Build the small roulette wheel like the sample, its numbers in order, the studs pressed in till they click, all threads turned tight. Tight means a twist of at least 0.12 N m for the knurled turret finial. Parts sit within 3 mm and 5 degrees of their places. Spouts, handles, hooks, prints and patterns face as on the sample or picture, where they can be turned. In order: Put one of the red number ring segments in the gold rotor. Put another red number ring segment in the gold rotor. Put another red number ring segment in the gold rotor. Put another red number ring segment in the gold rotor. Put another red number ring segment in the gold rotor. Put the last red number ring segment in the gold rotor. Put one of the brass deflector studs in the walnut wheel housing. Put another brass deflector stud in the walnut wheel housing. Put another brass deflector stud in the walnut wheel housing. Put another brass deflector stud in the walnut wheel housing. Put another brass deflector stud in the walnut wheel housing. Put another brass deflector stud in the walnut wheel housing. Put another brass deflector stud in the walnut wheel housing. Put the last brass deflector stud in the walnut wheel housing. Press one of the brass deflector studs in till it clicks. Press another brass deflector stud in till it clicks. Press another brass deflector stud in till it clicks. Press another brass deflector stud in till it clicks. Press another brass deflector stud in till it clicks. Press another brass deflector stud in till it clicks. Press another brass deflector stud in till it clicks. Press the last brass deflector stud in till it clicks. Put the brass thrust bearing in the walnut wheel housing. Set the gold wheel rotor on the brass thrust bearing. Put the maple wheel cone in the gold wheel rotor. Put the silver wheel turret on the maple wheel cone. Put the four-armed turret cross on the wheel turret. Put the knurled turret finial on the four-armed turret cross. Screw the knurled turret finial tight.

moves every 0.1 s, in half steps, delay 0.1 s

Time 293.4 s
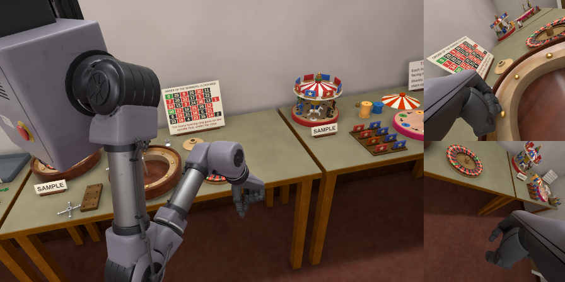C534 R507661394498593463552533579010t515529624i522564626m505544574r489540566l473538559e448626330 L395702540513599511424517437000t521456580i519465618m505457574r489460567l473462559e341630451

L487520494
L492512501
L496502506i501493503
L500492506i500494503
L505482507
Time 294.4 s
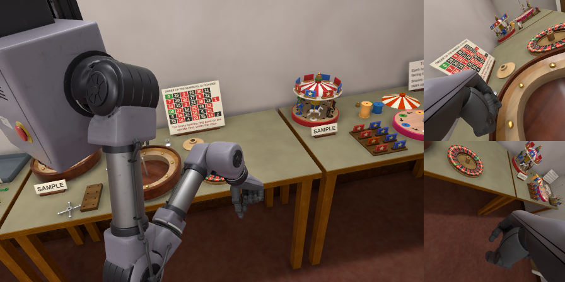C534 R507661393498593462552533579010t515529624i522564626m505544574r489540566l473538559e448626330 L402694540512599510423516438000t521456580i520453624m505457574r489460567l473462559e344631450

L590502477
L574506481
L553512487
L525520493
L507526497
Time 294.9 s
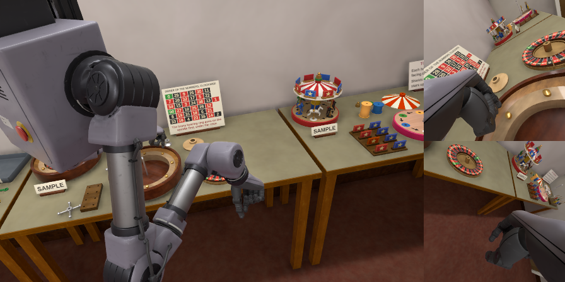C534 R507661393498593462552533579010t515529624i522564626m505544574r489540566l473538559e448626330 L418697536512599510423515438000t521456580i520453624m505457574r489460567l473462559e360634446

L500522500
L499518498
L499514498
L496516495
L495518493
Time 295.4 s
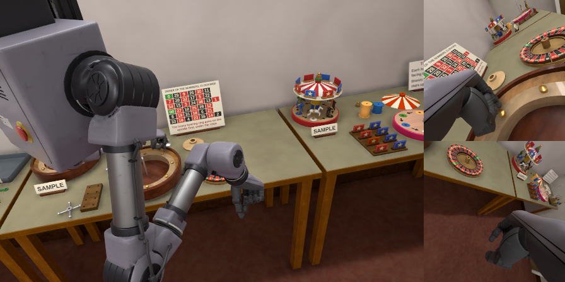C534 R507661393498593462552533579010t515529624i522564626m505544574r489540566l473538559e449626330 L418701535512599510423516438000t521456580i520453624m505457574r489460567l473462559e361634447

L494522489
L491526486
L489530483
L486532480
L485538478
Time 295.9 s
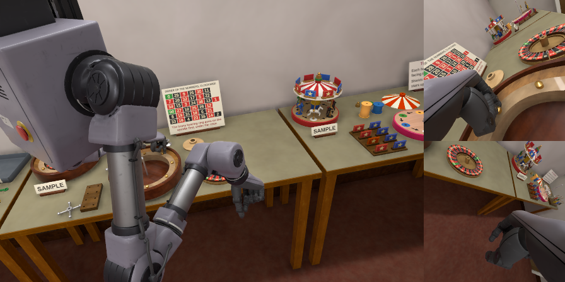C534 R507661394498593463552533579010t515529624i522564626m505544574r489540566l473538559e448625330 L418704534514598511424518438000t521456580i520452625m505457574r489460567l473462559e360634445

L485538478
L485538478
Li500502499
hold
hold
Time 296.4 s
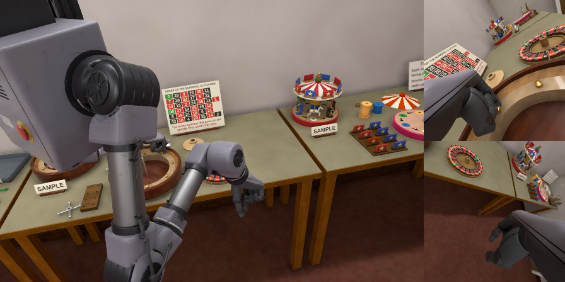C534 R507661394498593463552533579010t515529624i522564626m505544574r489540566l473538559e448626330 L418704534515598512424519438000t521456580i521452625m505457574r489460567l473462559e359634445

L489532481
L490526485i500501500
L494518489
L496508495
L500500500i500504499
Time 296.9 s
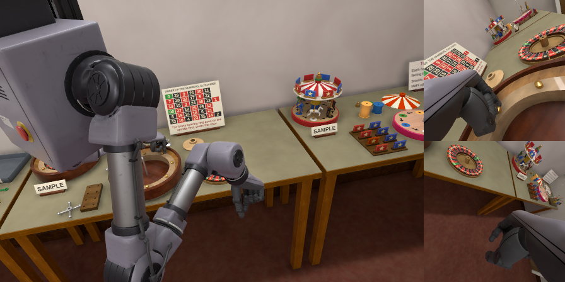C534 R507661393498593463552533579010t515529624i522564626m505544574r489540566l473538559e448626330 L418704534513599510424517438000t521456580i521451625m505457574r489460567l473462559e360634446

L501492504
L503484507i500505498
L504478509
L502468506i500502499
L499462498i500499501
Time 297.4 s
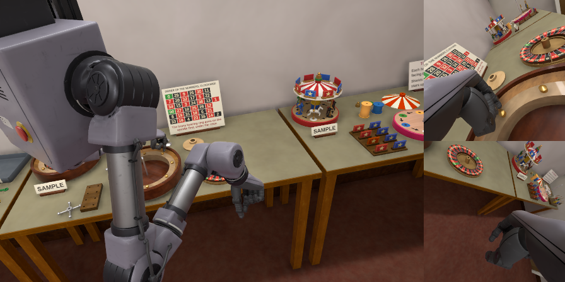C534 R507661393498593462552533579010t515529624i522564626m505544574r489540566l473538559e449626330 L418699536512599510423516438000t521456580i520456623m505457574r489460567l473462559e360634446

L495480487
L491500482i500498501
L494514485
L498514494
L500508500
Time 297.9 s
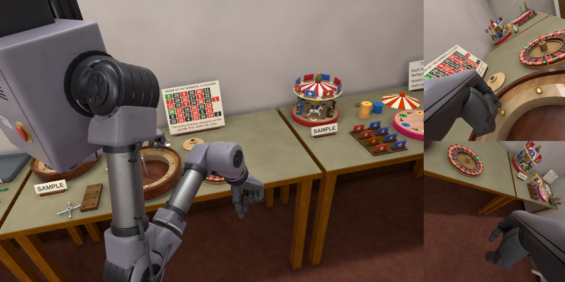C534 R507661393498593462552533579010t515529624i522564626m505544574r489540566l473538559e449626330 L417698533512599510423516438000t521456580i520453625m505457574r489460567l473462559e358634443

hold
L500502500
hold
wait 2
L500504500
L500508500
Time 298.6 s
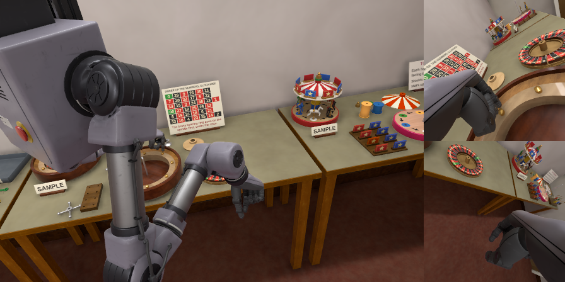C534 R507661393498593462552533579010t515529624i522564626m505544574r489540566l473538559e449626330 L417698533512599510423515438000t521456580i520453625m505457574r489460567l473462559e358634444

L500510500
L500510500
L499512498
L498514494
L495518491
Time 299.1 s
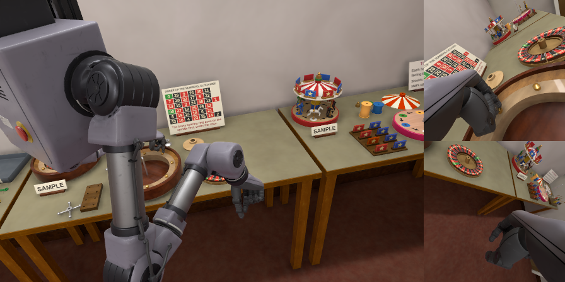C534 R507661393498593462552533579010t515529624i522564626m505544574r489540566l473538559e448626330 L417701532512599510423516438000t521456580i520453625m505457574r489460567l473462559e359634444

L494522489
L491526486
L487530483
L487532483
L486538480
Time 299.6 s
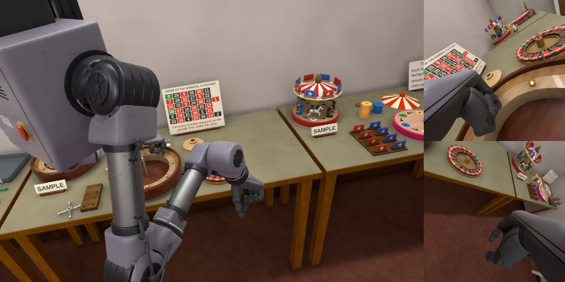C534 R507661393498593463552533579010t515529624i522564626m505544574r489540566l473538559e448625330 L417704531514598511424518438000t521456580i520453625m505457574r489460567l473462559e358634442

hold
L486538480
hold
Li500501500
hold
L487532483
L491526486
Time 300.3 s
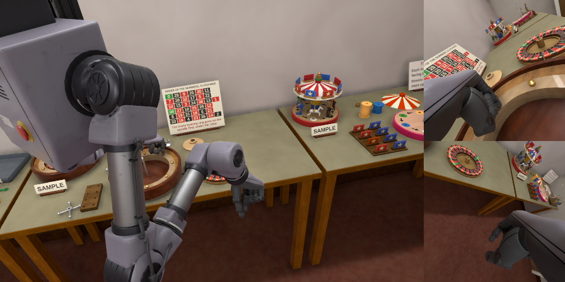C534 R507661394498593463552533579010t515529624i522564626m505544574r489540566l473538559e448626330 L416704531515598512424519438000t521456580i520452625m505457574r489460567l473462559e357634442

L495518493i500502499
L499510498i500503499
L501500502i500503499
L502492506
L504484509i500503499
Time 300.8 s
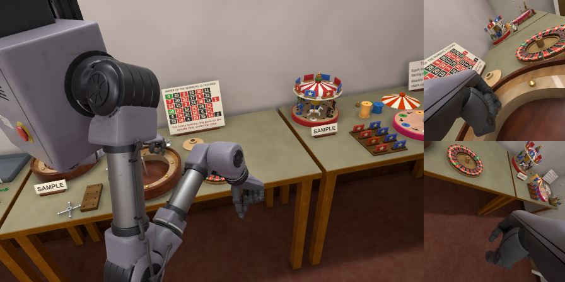C534 R507661393498593462552533579010t515529624i522564626m505544574r489540566l473538559e449626330 L416703531512599510424516438000t521456580i520453624m505457574r489460567l473462559e359634443

L506476511
L503470507i500499500
L501470502
L500484500
L500498500
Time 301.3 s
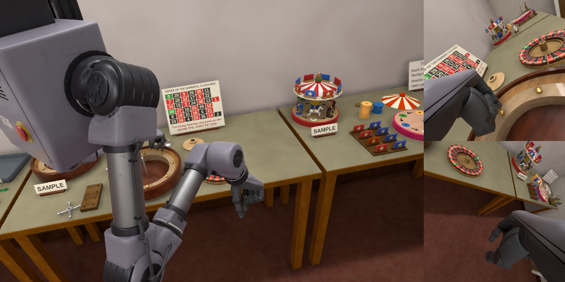C534 R507661393498593462552533579010t515529624i522564626m505544574r489540566l473538559e449626330 L417697533512599510423516438000t521456580i520455624m505457574r489460567l473462559e358634443

L501506502
L500510500
L500508500
hold
hold
